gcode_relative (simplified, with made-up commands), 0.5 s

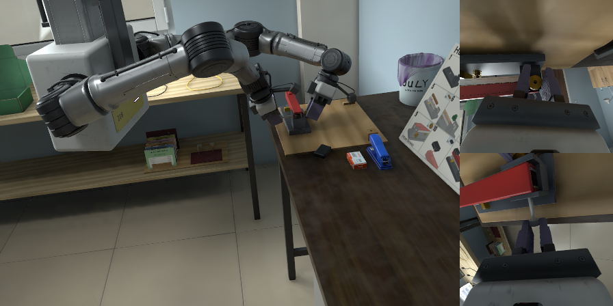R 481 173 63, 26 37 -89, 24 -92 -31, 14. L 592 199 62, -44 -30 -85, 24 -95 21, 23. Base. Camera 689 -1190 669, -23 86 -46, 97 20 -12

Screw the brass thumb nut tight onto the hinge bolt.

T1 G91 G1 X11.7 Y2.5 Z0.8 A0.0 B0.0 C0.0 S0.0
T2 G91 G1 X0.0 Y0.0 Z0.0 A0.0 B0.0 C0.0 S0.4
